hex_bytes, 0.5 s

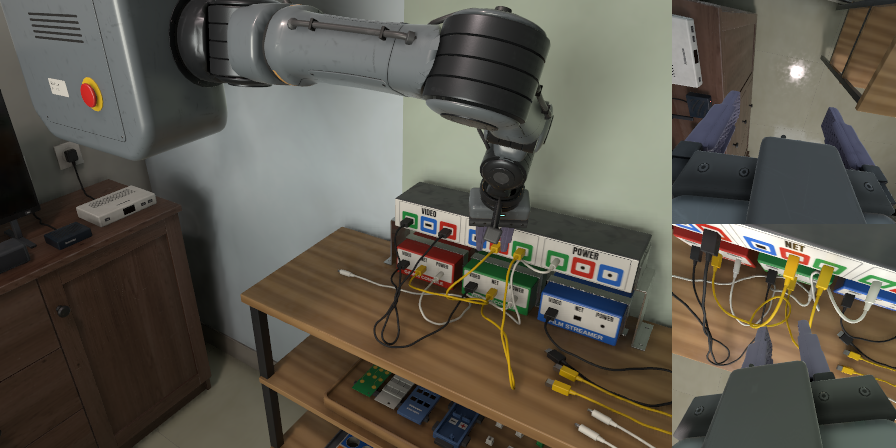R 263 492 848, 7 91 40, 98 0 -18, 32. L -417 345 1357, 0 100 0, 80 0 -60, 94. Base. Camera 704, -2 46 89, 100 5 0

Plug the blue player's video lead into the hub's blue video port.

4DDC3F9309CE80B422A95800800800800800800000800800800
